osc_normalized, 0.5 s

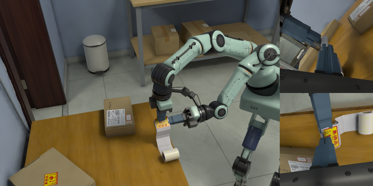R 465 -381 130, -10 -11 -99, 64 76 -14, 0. L 441 -364 97, 76 -65 1, -29 -37 -88, 0. Camera 1183 48 875, -65 -47 -60, -55 83 -6

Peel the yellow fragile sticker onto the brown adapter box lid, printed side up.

[-0.041, -0.051, 0.041, 0.023, -0.021, 0.000, 1.00, 0.001, -0.001, -0.003, -0.035, 0.028, 0.000, 1.00]
